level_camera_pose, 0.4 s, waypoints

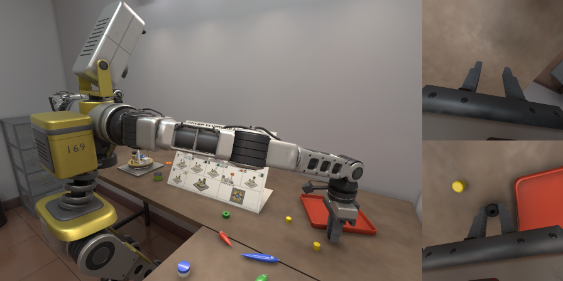R 360 432 520, 0 100 0, 19 0 98, 23. L -557 306 1284, 0 100 0, -94 0 34, 40. Base. Camera 453, 0 28 96, 100 -1 0
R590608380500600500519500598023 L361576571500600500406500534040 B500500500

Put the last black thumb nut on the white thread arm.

R581597387500600500505500600000 L361577571500600500406500534040
